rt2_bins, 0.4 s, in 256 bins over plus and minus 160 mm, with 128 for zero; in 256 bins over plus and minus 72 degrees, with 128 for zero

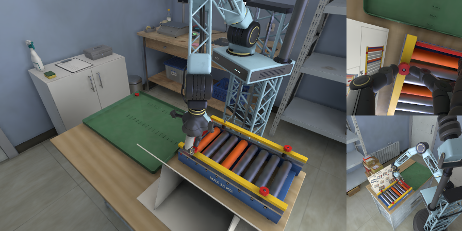R 571 437 134, -3 -3 -100, -79 -62 4, 22, tips 0 -24 175, 30 116 164, 0 21 177, -30 116 164. Base. Camera 860 931 715, -30 -74 -60, -93 38 0

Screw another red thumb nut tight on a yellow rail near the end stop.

0 128 128 128 128 128 115 243 128 127 129 128 121 133 128 129 128 128 125 130 128 128 128
